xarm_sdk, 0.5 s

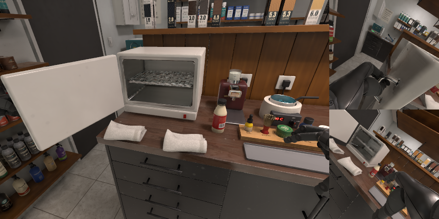R 457 -187 1086, 44 18 -88, 81 33 48, 94, tips 15 -7 124, 24 101 125, 7 101 125, -10 41 66, -21 39 60. L 456 621 1113, 41 -80 -44, -89 -46 0, 0, tips 14 -52 120, 23 -47 124, 5 -51 124, -10 -43 56, -22 -42 51. Base. Head 17 23. Camera 126 29 1358, 84 27 -47, 30 -95 -3
right.set_servo_cartesian([457.1, -187.5, 1086.1, 151.4, 0.0, 112.1])
right.set_gripper_position(829)
right.move_thumb(14.7, -7.3, 124.3)
right.move_index(23.8, 101.2, 125.5)
right.move_middle(6.6, 101.3, 125.0)
right.move_ring(-9.8, 40.5, 65.9)
right.move_little(-21.2, 39.1, 59.5)
left.set_servo_cartesian([455.8, 621.1, 1113.0, -179.7, -64.2, -63.0])
left.set_gripper_position(0)
left.move_thumb(14.4, -51.6, 120.0)
left.move_index(23.1, -47.1, 124.5)
left.move_middle(4.8, -50.9, 123.5)
left.move_ring(-9.8, -43.1, 55.5)
left.move_little(-22.1, -41.5, 50.7)
base.move(0.0, 0.0, 0.0)
head.move(17.3, 22.9)

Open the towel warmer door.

right.set_servo_cartesian([456.9, -187.3, 1086.3, 151.4, 0.0, 112.1])
right.set_gripper_position(825)
right.move_thumb(14.7, -7.1, 124.1)
right.move_index(24.0, 101.4, 125.2)
right.move_middle(6.6, 101.4, 125.0)
right.move_ring(-9.8, 40.6, 65.1)
right.move_little(-21.0, 39.2, 59.5)
left.set_servo_cartesian([456.4, 625.4, 1113.3, -179.3, -64.3, -63.2])
left.set_gripper_position(5)
left.move_thumb(16.4, -62.1, 114.5)
left.move_index(20.6, -40.1, 121.5)
left.move_middle(4.7, -44.9, 120.5)
left.move_ring(-9.9, -43.3, 55.3)
left.move_little(-21.8, -41.5, 50.6)
head.move(17.2, 23.0)
